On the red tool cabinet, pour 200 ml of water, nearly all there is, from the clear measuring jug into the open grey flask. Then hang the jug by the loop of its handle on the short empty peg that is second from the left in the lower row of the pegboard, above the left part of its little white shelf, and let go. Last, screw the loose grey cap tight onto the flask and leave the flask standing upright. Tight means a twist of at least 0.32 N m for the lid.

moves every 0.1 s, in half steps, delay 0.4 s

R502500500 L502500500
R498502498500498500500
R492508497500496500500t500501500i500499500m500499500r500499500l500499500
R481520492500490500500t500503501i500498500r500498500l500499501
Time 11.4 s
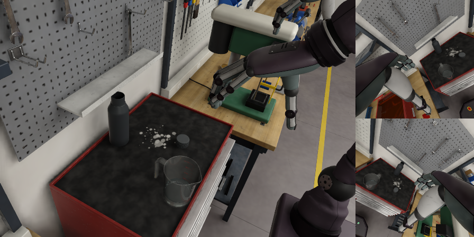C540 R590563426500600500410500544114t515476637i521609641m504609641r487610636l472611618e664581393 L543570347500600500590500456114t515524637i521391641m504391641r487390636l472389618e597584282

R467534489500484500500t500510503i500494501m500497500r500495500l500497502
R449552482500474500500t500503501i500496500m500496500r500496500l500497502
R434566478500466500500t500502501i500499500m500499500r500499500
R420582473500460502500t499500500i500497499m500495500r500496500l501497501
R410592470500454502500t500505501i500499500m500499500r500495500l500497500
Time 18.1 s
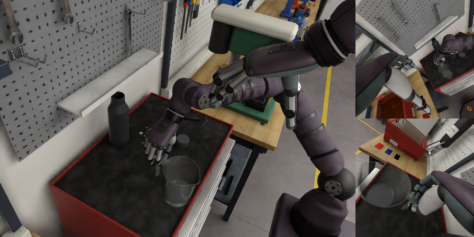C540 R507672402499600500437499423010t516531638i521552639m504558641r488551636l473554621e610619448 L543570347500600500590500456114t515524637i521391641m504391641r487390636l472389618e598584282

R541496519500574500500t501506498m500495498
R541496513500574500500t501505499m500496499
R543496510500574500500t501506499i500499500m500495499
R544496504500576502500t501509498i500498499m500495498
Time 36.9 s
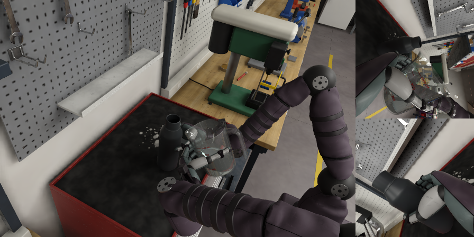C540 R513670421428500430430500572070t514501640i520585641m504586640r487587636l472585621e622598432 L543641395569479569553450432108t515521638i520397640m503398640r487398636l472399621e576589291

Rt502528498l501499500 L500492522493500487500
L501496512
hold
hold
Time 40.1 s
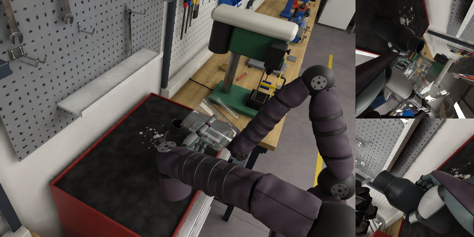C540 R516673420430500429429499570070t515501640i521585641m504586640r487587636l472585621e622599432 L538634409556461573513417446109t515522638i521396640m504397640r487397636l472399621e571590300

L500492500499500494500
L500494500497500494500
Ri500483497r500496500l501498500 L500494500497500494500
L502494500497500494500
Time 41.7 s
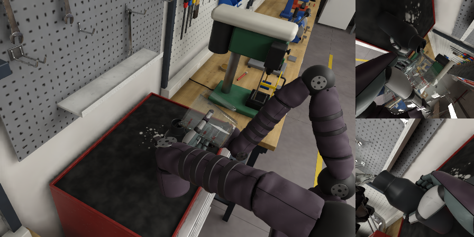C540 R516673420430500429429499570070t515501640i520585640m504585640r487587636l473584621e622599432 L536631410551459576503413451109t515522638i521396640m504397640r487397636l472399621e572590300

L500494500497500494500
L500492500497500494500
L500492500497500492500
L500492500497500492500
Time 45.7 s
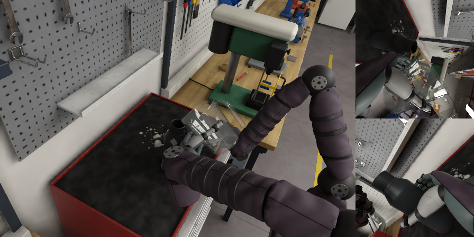C540 R517673420430500429429500570101t515484640i521600641m504600640r487601636l472604621e622599432 L539633406560470575539429441109t515521638i521397640m504398640r488398636l472399621e576588296

R549470562506502495500t500498499i500503500m500503500r500503500l500502499 L466464473494456526500t500474506i499524501r500505501l501501500
R542474570513506489500r500501500l500501500 L466464475494456524500
R536482577522510482500r500501500l500502499 L466464473494456524500
R521492584532512473500l500502499 L466464475494456524500
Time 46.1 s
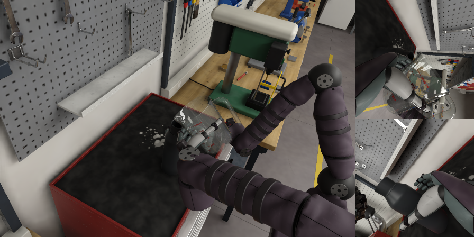C540 R522670425430500429429500570111t515479639i521605641m504605640r487606636l472605621e627597433 L533629403546480586560436453109t515521638i521397640m504398640r488398636l472399621e584586288

R513500589541516465500t500499500 L464464477496454524500m500513499r500503500l500502501
R505504589545516460500l500502499 L460462479496454522500
R501504582548516458500 L455462482497454518500
R499500564548512456500 L447458488495454512500
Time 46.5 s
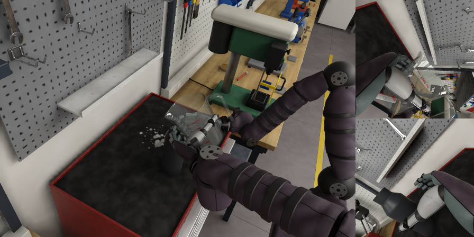C540 R528667436428510431431499572114t515478638i521607641m504607640r487608636l472609619e637593432 L526624400526488596578444471109t515522638i521397640m504398640r487398636l473399621e592586280

R497496540546506456500i500501500m500501500r500501500 L438452493497452508500
R493488511544498453500 L428448498498452502500
R491484489542492451500 L423446504500452498500
R488480475540488453500 L421450508502452496500
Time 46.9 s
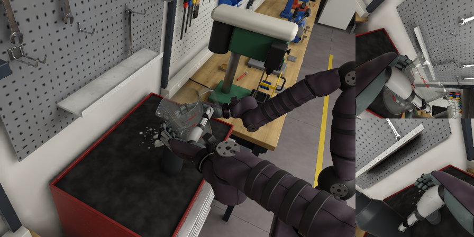C540 R528670450428541444436495577114t515477638i521607641m504607640r487608636l472610619e645590429 L518618397503492600589454494109t515522638i520397640m504398640r487398636l472399622e596586275

R490480471538488455500t501499500r500501500l500501500 L425454512502454498500
R492478475538484457500 L422454520504454498500
R496476480540478459500 L418452525504454500500
R499474484539470463500e489504509 L411454533504452500500
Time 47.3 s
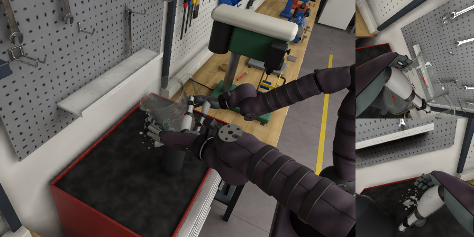C540 R528670453443570456434494575114t515477638i521608641m504608640r487609636l472610619e649588425 L505611397477493597588455518109t515522638i520397640m504398640r487398636l472399622e595585278

R503472488539462467500t500501500r500499500 L407456536506450502500
R506472497541456471500t499500500i500501500m500501500r500501500 L406458540506450502500
R508470501540454473500 L408460543506454504500
R510472501538454475500t500499500r500501500 L412464539504460502500
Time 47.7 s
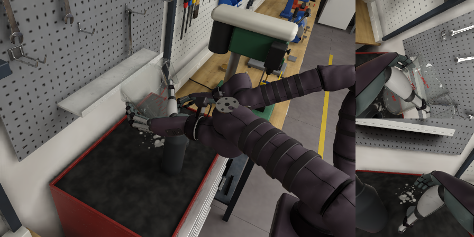C540 R527668451466589469426495568114t515476637i521608641m504608640r487610636l472609619e649587423 L491604400453492588580454538109t515522638i520397640m504398640r487398636l472399622e589585287

R508474501536458477500 L417470537504468502500
R508480501530464480500 L429476532504478502500
R506484499521474486500 L440482527
R506490499513484491500 L454488518502494502500
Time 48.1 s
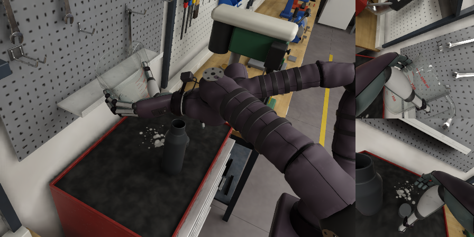C540 R529665451487598484412496548114t515476638i521609641m504609640r487610636l472609619e647588425 L474597406432490573568454557109t515522638i520397640m504398640r487398636l472399622e579586304

L469490513
R502496498 L483494507
hold
hold
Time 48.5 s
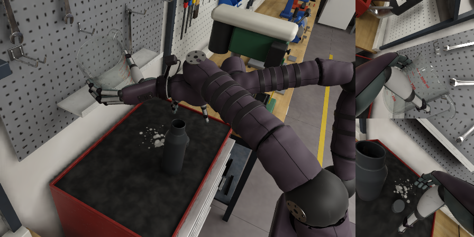C540 R531662452499600498405499530114t515475637i521609641m504609640r487610636l472609619e646588425 L462594411424489564561454564109t515522638i520397640m504398640r487398636l472399622e571591319

L500496498
hold
hold
Lt499474506r501504500l500501500
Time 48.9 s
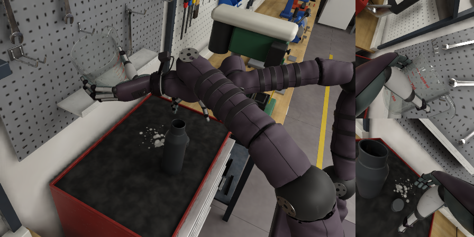C540 R531661452500600500404500528114t515475637i521609641m504609640r487610636l472609619e646588425 L459593412424488564561454565109t515522638i520397640m504398640r487398636l472399622e569594322

hold
hold
L502496494
hold
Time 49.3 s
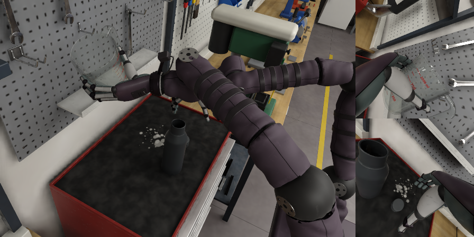C540 R531661452500600500404500528114t515475637i521609641m504609640r487610636l472609619e645588425 L459593412424488564561454565109t515522638i520397640m504398640r487398636l472399622e569594322

hold
hold
hold
hold
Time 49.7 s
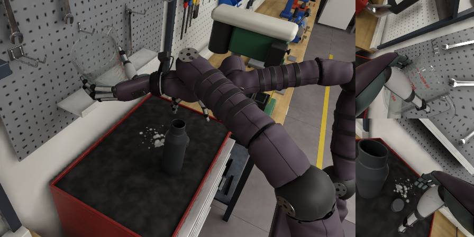C540 R531661452500600500404500528114t515475637i521609641m504609640r487610636l472609619e645588425 L459593412424488564561454565109t515522638i520397640m504398640r488398636l472399621e569594322

hold
Rm501500500r500492500l500501500
Ri501500500r501460495l499479507
Ri502500500m502500500r502432471l500440498
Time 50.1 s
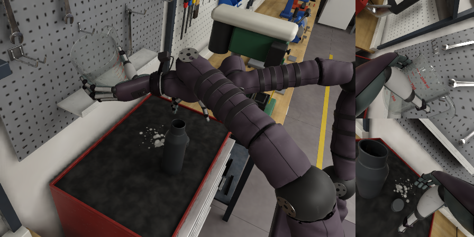C540 R531661452500600500404500528114t515475637i521609641m504609640r487610636l472609619e645588425 L459593412424488564561454565109t515522638i520397640m504398640r488398636l472399621e569594322

Ri502500500r504434444l504423466
Rr506463447l506447439
Rr503490464l504484451
Rr499498490l501503477
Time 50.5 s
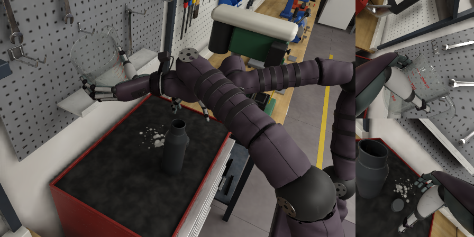C540 R531661452500600500404500528114t515475637i522609641m505609640r487584635l471597624e645588425 L459593412424488564561454565109t515522638i520397640m504398640r488398636l472399621e569594322

Rr500500493l501502493
R500500500t500502501i500499500m501499500 L500498498i500523501m501513500r500504501l499502501
R498504500t500511504i500494501m500494501r500501495l501500497 L498498502500498500500
R494514501t500508502i500491500m500491500r500501499 L490498505500496498500
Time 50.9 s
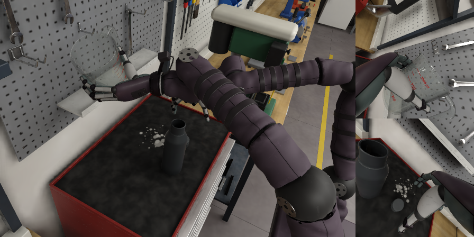C540 R531661452500600500404500528114t515475637i523609641m506609640r492532575l477531568e645588425 L459593412424488564561454565109t515522638i520397640m504398640r488398636l472399621e569594322

R492528503t500503501i500498500m500497500 L483498511500494498500
R490544505t500509503i500494500m500494500r500501498l500500498 L475498514500494496500
R490560505t500507500i500494500m500492500r500500501l500500501 L470500518498492496500
R490572503t500509500i500490500m500488500r500500501l500500501 L468498517498492496500
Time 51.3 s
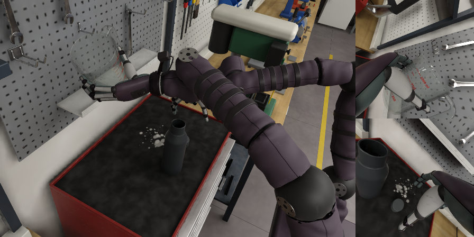C540 R531662452500600500404500528110t515481639i523605641m506606641r491532570l478532563e645588425 L458593412423488563561454565109t515522638i521397640m504398640r487398637l472399622e569594322

R492580501i501490500m500490500 L468498519498492496500
R496576500i501492500m500495500 L468498517498490496500t500474506r500503500l501501500
R498570498t500502499i500497499m500497499 L470496518498488496500
R500554498i500498499 L475498516498486496500
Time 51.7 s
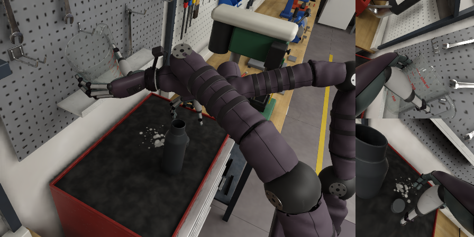C540 R529669453500600500404500528091t516490642i523597641m506596641r491533569l478532562e642590427 L454593415421490560557453567109t515522638i521397640m504398640r487398637l472399622e566597327

R502540498t500503500m500499500 L481500512498486496500
R502524498t500504500i500496500m500497500r500500499l500500499 L489506509498490496500
Rt499502500i500499500m500500501l500499500 L494512505
L498516502
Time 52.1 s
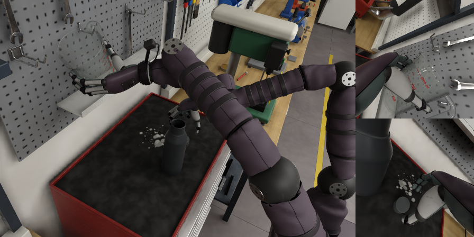C540 R528681454500600499404500528080t515494640i524589641m506588640r491533570l478532563e638591429 L448593418417493556552453571109t515522638i521398640m504398640r487398636l472399621e562604336

Rm500501500 L498518498
Rt500499500i500501500r500500501 L498518498502502502500
Rl500501500 L498514496502504502500
L498512496502504502500
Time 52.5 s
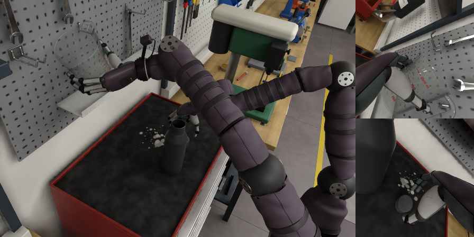C540 R528686454500600499404500528074t515497640i524586640m506587641r491533570l478531563e636592429 L446595419414496551547452574109t515522638i521398640m504398641r487398636l472399621e559610344

L500510496502504502500
L500508496
L500506496500504500500
hold
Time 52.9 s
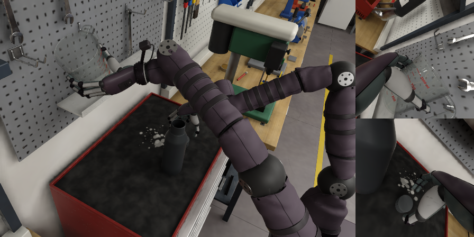C540 R528686454500600500404500528076t515496640i524587640m506587640r491533570l478532563e636592429 L445598420415495552548452574109t515522638i521398640m504398641r487398636l472399621e559610343

L500500496500502500500
hold
hold
hold
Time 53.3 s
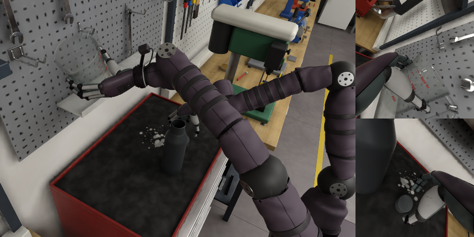C540 R528686454500600499404500528076t515496640i524587640m506587640r491533570l478532563e636592429 L445600420416494554550452572109t515522638i521398640m504398641r487398636l472399621e559609341

hold
hold
hold
hold
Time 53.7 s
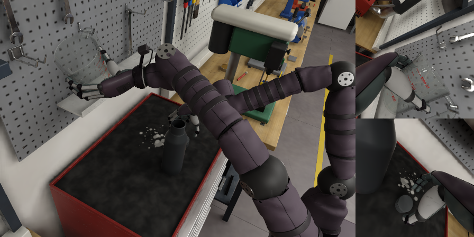C540 R528686454500600500404500528076t515496640i524587640m506587640r491533570l478532563e636592429 L445600420416494554550453572109t515522638i521398640m504398641r487398636l472399621e559608340

hold
hold
R502504498
R502512498t500501500i500499500 Lt501477506i499521501m500511499r501503500l499502500
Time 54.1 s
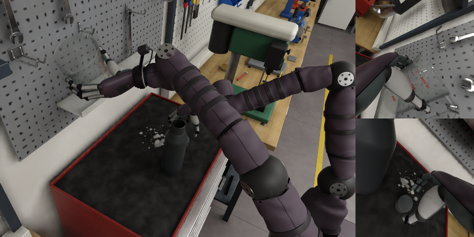C540 R528686454500600500404500528076t515496640i524587640m506587640r491533570l478532563e636592429 L445600420416494554550453572109t515522638i521398640m504399641r487398636l472399621e559608340

R502526496 L504498498t501481505i499518501m500510499r501502500l499501500
R500536496502500500500t501500500 Lt501487504i500513501m500507500
R502542498t500506500i500497500m500496499r500500499l500500499 L504496500t500495502i500504501m500502500r500501500l501500500
R502542498t500505500i500496500m500495500l500499500 L504494500t499500500i500499500m500499500r500499500l501499500
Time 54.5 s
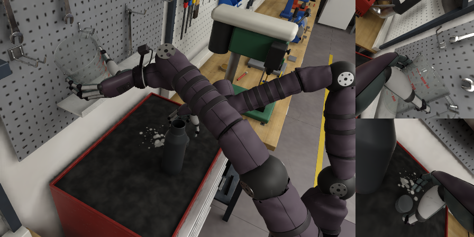C540 R528686454500600500404500528076t515496640i524587640m506587640r491533570l478532563e636592429 L445600420416494554550453572109t515522638i521398641m504399641r487398636l472399621e559608340

R502538498t500506500m500497500l500500499 L506494502t499501499i500497500m500497500r500496500l501497501
R502534496t500513500i499492500m500494500r500500496l500501497 L506494502t500498500i500501500m501500500r500499500l500501501
R500526496t500502500i500498500m500498500r500499500l500501500 L506494502t501501499i500499500m500499500r500498500l500499500
R502518498t500509500i500494500m500494499r500500498l500500498 L506496502t500506497i500493499m500493499r500492499l500495498
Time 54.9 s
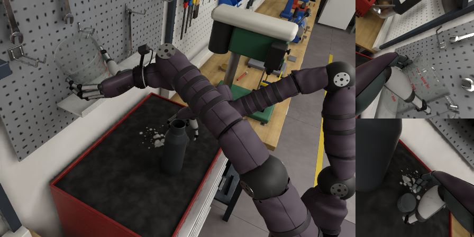C540 R528692454500600500404500528071t515500640i524585640m506585640r491533570l478532562e634592429 L445600420416494554550453572113t515526637i521397641m504398640r488398636l472399621e559608341

R502510498t500502500i500492501m500492501r500500503l500499502 L506496502t500513493i501484494m500485495r500487495l498482491
Rt500507500i500488500m500489501 L506496502t500507497i501488496m500491497r500491497l499488494
Rt500495500i500499500m500497501 L506496502t498508495i500489494m500489494r500491494l498487491
Rt501509499i500498498m500499498r500500499l500500499 L506496500t499506495i500493494m500491494r500491494l499490493
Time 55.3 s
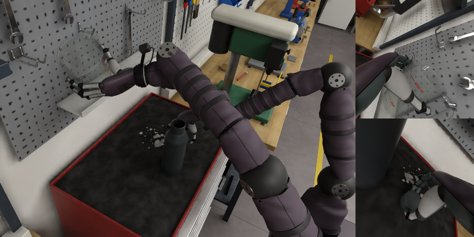C540 R528697454500600500404500528057t515508640i523579640m506580640r491532568l478532561e631593429 L446599421416494554550452572114t515526636i520395640m504396640r488395636l472398622e559609341

Rt501522497i499494498m500495497r500500496l500500497 L510496499t501507494i500494494r500491494
Rt502529495i498488497m500491496 L517496493i500496496m500494496r500493495l499493495
Rt501525496i498486497m500489497r500500496l500501497 L529494484t501500500i500498499l500495496
Rt502527495i498483496m500485496r500501496l500501497 L544496474t500499501r500498499
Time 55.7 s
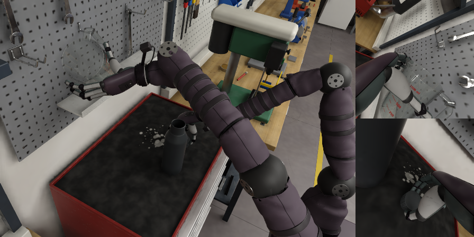C540 R528698454500600500404500528052t515507640i524573641m506574641r491532570l478532562e630593429 L446599421416494554550452572114t514537630i521379634m504381635r488382631l471382614e559609342

Rl500501497 L561496461l500499499
Rm500486496r500501497l500501497 L574502452500502500500t500499500m500501500r500500501
Rr500501497l500501497 L583512445498506502500
L585528445498512506500r500502501l500501501e559436413
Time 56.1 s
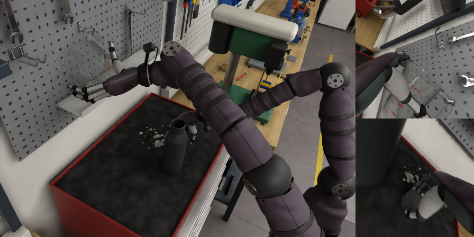C540 R528698454500600500404500528048t515512640i523574640m506575640r491532565l478532559e630593429 L449598421416494554550453572114t515542626i521374629m504374630r488373625l470373607e561607341

R500492498r500501497l500501497 L583548447495520508500t500496503i500503501m500502500r500502501
R500484498 L578568450493528511500t500497503i500504503m500504503r500504502l500502502
R500464498500496500500r500501498l499501498 L574586452491534513500t500497502i500503501m500501500r500503502
R500446498500492500500 L572600456489540515500t500491505i500506502m500503501r500504503l501503502
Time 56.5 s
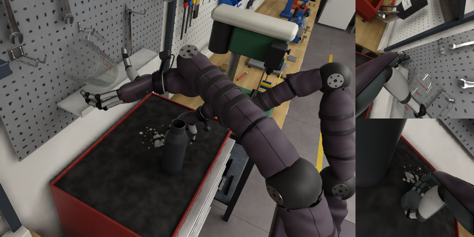C540 R528698454500600500404500528047t515511640i524573640m506574640r491534561l478534555e630593429 L460599414417493556552453571114t515541627i521374630m504374630r488373626l470375608e567597330

R500422496500480500500r499502499l499501500 L572608458487544517500t500498502i500503503m500503503
R501402492500468500500 L570610460487546517500t500501500i500499500m500499500r500503502l500503502
R499386488500452500500 L570610460487546517500t500496502i500503501m500501501r500503502l500502502
R497376484500440500500 L567608463487546517500t500499501i500504503m500504503r500504503l500504503
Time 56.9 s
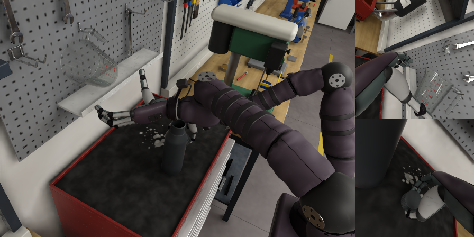C540 R528695454500600500404500527047t515511640i524573640m506574640r491535558l477535552e631593429 L473609407427490568566460564114t515537629i521378632m504377631r488377628l470377610e576589315

R496368480500428500500i499487497 L567608463487546517500t500497502i500502503m500504504
R496362476498422500500 L567608465486548519500i500501502m500504503r500504502l501504503
R496358476498416500500 L569606466488548519500t500499501i500504503m500505503
R496358476498416500500e464538543 L571606468488548519500t500499501i500506503m500505503r500504502l501504502
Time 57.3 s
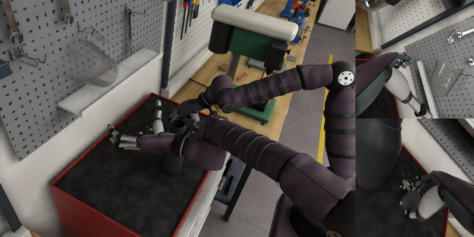C540 R527681453500600501401500510047t515511640i524572640m506574640r490537558l477535552e638593432 L484627401447489584583472548114t515532632i521381633m504378632r488381631l471380612e580586304

R494366471498414500500 L571608468489548517500t500498501i500505503m500505503
R491378463498416500500 L571608470489548517500t500495503i500504502m500504502r500503502l500503502
R486396447498416500500 L566602475491546517500t500491504i500503501m500501500l500501501
R482414428498418498500 L561598485491542515500t500497502i500502501m500502501r500502501l500502501
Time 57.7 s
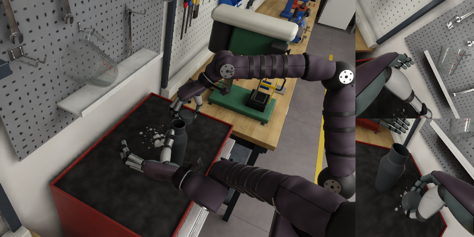C540 R526659450500600501405500469047t515511640i524572640m506574640r490537558l477535552e639595436 L495644396471492595595484527114t515531634i521384637m504384637r488385633l471384615e579586299

R477438412500420498500 L552588500493534513500t500495502i500503501
R474462404500422498500 L541578515495526510500t500492503i500505501m500503501
R474482406500428498500 L528562528498516506500t500501500i500500501m500501501
R475494416500436498500 L517548536t500503499i500498500
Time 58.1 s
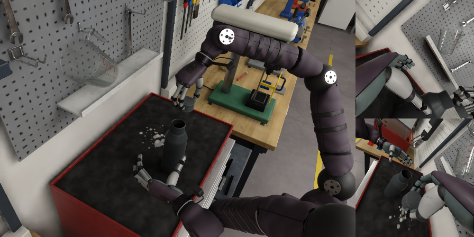C540 R524640443499600500429499429047t515511640i524572640m506574640r490537558l477535552e630602442 L507662392496496600600494503114t515525637i521390640m504388639r488389635l472388617e572590299

R482504430500448498500 L511534533
R488508449500460500500 L508522527
R493510465500472500500
R496508480500482500500
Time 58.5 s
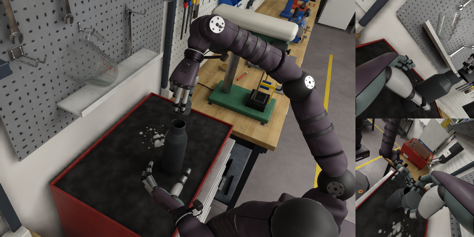C540 R520634429499600500464499407047t515511640i524572640m506574640r490537558l477535552e613609439 L514674394510499599599499490114t515521639i521392641m504391640r488390636l472393620e563595305

R499504486 L502500502
hold
R502500496500498500500
hold
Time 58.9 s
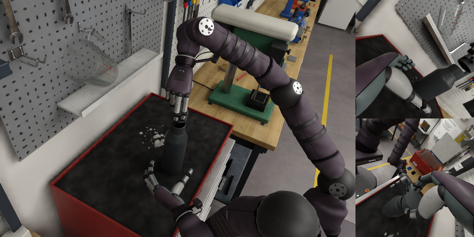C540 R517635421499600500486499401047t515511640i524572640m506574640r490537558l477535552e602613433 L515678398511499599599500489114t515525637i521390641m504390641r488390636l472393620e559598310

hold
R504498498
hold
hold
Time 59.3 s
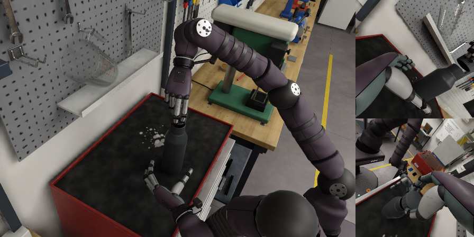C540 R517635420499600499489499401047t515511640i524572640m506574640r490537558l477535552e600614432 L515678398511499599599500489114t515525637i521390641m504390641r488390636l472393620e558598310

hold
hold
hold
L502498500
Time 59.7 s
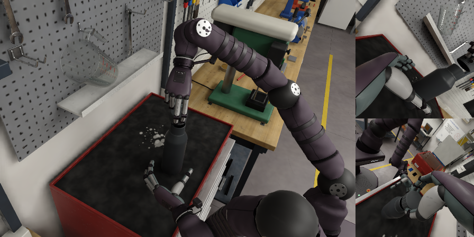C540 R517635420500600499489499401047t515511640i524572640m506574640r490537558l477535552e600614432 L515678398511499599599499489114t515525637i521390641m504390641r488390636l472393620e558598310

hold
hold
L501498508i500501500m500501500r500501500l500496498
L503498516t500499500r500502500l500497499
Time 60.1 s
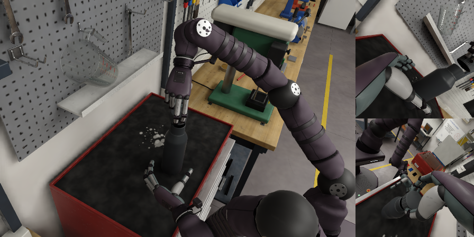C540 R517635420500600499489499401047t515511640i524572640m506574640r490537558l477535552e600614432 L515678398511499599599499489114t515525637i521390641m504390641r488390636l472393620e558598310

L505498533t500495502i500503501m500502500
L508500549t500497501i500503500m500503500r500503500l500501501
L509498563498502502500t500494502i500504501m500502500e498508544
L510500569t500497501i500502499m500504500r500505500
